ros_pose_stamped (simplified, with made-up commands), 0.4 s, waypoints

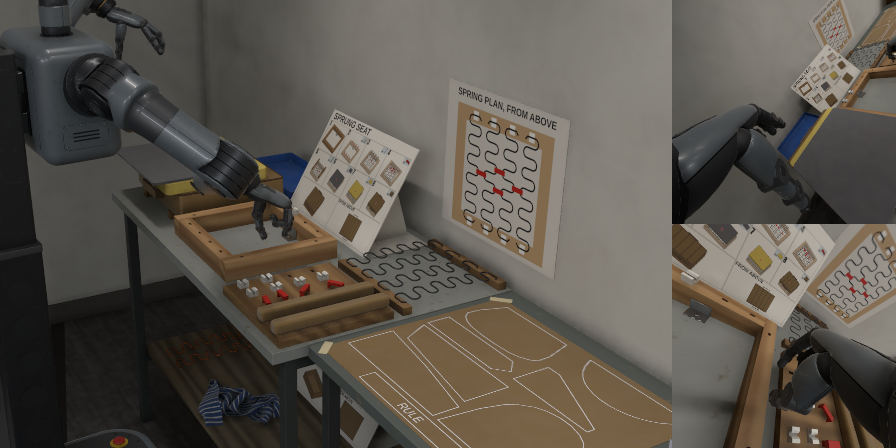R 469 -178 80, 0 -4 -100, 93 -37 2, 21, tips 17 21 123, 26 72 125, 6 44 75, -13 40 67. L 431 489 392, 16 -7 -98, -86 49 -18, 96, tips 17 13 122, 29 -106 123, 6 -107 125, -18 -107 121. Base. Camera -581 -1996 960, 52 77 -38, 83 -56 1
right_pose: {position: {x: 0.4692, y: -0.1779, z: 0.0804}, orientation: {x: 0.828, y: 0.561, z: -0.012, w: 0.019}}
right_gripper: {position: 0.0209}
right_thumb: {thumb_x: 0.0168, thumb_y: 0.0206, thumb_z: 0.1235}
right_index: {index_x: 0.0258, index_y: 0.0720, index_z: 0.1245}
right_middle: {middle_x: 0.0056, middle_y: 0.0441, middle_z: 0.0747}
right_ring: {ring_x: -0.0131, ring_y: 0.0402, ring_z: 0.0666}
left_pose: {position: {x: 0.4309, y: 0.4888, z: 0.3923}, orientation: {x: -0.502, y: 0.860, z: -0.072, w: 0.051}}
left_gripper: {position: 0.0960}
left_thumb: {thumb_x: 0.0169, thumb_y: 0.0127, thumb_z: 0.1220}
left_index: {index_x: 0.0291, index_y: -0.1060, index_z: 0.1235}
left_middle: {middle_x: 0.0056, middle_y: -0.1069, middle_z: 0.1246}
left_ring: {ring_x: -0.0180, ring_y: -0.1070, ring_z: 0.1210}
base: {forward: 0.0000, left: 0.0000, turn_left: 0.000}

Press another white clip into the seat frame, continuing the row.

right_pose: {position: {x: 0.4048, y: -0.2525, z: 0.0698}, orientation: {x: 0.822, y: 0.570, z: -0.003, w: 0.002}}
right_gripper: {position: 0.0205}
right_thumb: {thumb_x: 0.0161, thumb_y: 0.0206, thumb_z: 0.1235}
right_index: {index_x: 0.0262, index_y: 0.0712, index_z: 0.1245}
right_middle: {middle_x: 0.0056, middle_y: 0.0441, middle_z: 0.0741}
right_ring: {ring_x: -0.0132, ring_y: 0.0402, ring_z: 0.0667}
left_pose: {position: {x: 0.4308, y: 0.4892, z: 0.3922}, orientation: {x: -0.502, y: 0.860, z: -0.072, w: 0.052}}
left_thumb: {thumb_x: 0.0168, thumb_y: 0.0126, thumb_z: 0.1220}
